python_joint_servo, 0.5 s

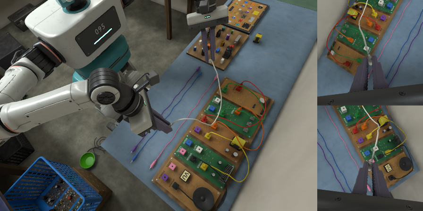R joints 120 43 -104 97 -78 70 0, 554 -153 234, 38 23 -90, 77 -61 17, 10. L joints 124 48 -108 103 -75 68 -3, 532 172 234, 38 -24 -89, -80 -58 -18, 10. Torso joints 296. Base. Camera 681 -287 745, -34 32 -89, 81 58 -10
right.servo_j([2.096, 0.751, -1.817, 1.702, -1.355, 1.214, 0.003])
right.gripper.move(0.010)
left.servo_j([2.169, 0.838, -1.882, 1.795, -1.317, 1.191, -0.047])
left.gripper.move(0.010)
torso.move(0.296)
base.move(0.000, 0.000, 0.000)

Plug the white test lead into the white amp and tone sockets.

right.servo_j([1.925, 0.705, -1.825, 1.561, -1.516, 0.793, 0.179])
right.gripper.move(0.000)
left.servo_j([1.983, 0.865, -1.865, 1.720, -1.468, 0.788, 0.115])
left.gripper.move(0.000)
